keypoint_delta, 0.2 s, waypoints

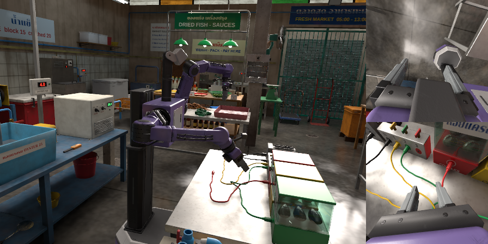R 306 464 1142, 61 76 22, 34 0 -94, 44. L 328 245 1936, 0 100 0, -25 0 -97, 94. Base. Camera 1357, 1 22 97, 100 -5 0

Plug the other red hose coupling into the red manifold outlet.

R485500498470500525497500539 L500500500 B500500500
